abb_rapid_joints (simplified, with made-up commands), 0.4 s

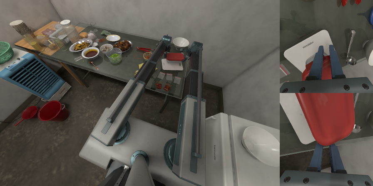R joints -2 168 168 4 -65 93, 887 -130 99, 42 8 -90, 91 -6 41, 15. L joints -7 154 188 2 -65 -83, 886 59 98, 41 -8 -91, 91 3 41, 15. Torso joints 576. Camera 25 23 759, 46 17 -87, 35 -94 0
T_ROB_R: MoveAbsJ [-1.6,168.1,168.1,4.3,-65.1,93.1], v10, fine, tool0;
T_ROB_R: g_MoveTo 14.9;
T_ROB_L: MoveAbsJ [-7.0,154.4,187.6,2.0,-65.3,-82.7], v10, fine, tool0;
T_ROB_L: g_MoveTo 14.6;
Set_torso [576.2];

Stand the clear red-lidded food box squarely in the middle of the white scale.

T_ROB_R: MoveAbsJ [-2.4,168.4,168.4,4.2,-65.1,93.6], v20, fine, tool0;
T_ROB_R: g_MoveTo 14.3;
T_ROB_L: MoveAbsJ [-7.7,154.7,187.9,3.2,-64.8,-82.6], v30, fine, tool0;
T_ROB_L: g_MoveTo 14.3;
